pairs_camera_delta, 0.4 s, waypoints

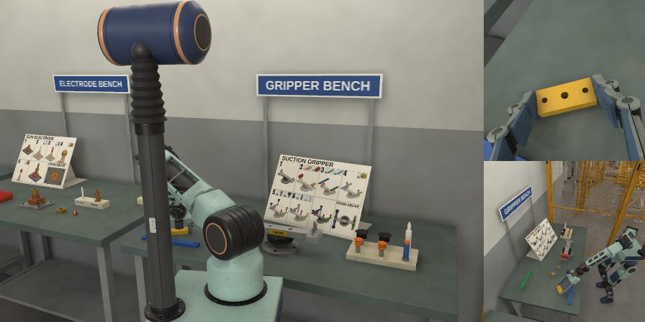R -259 277 1775, -11 47 87, 99 -6 16, 71. Base. Camera 1581, -3 -97 -25

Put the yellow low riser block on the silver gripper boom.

position x=+93 y=-91 z=-62 rotation rx=+0.0 ry=-10.7 rz=-2.8 grip=-11 | base forward=+0 left=+0 turn_left=+0.0
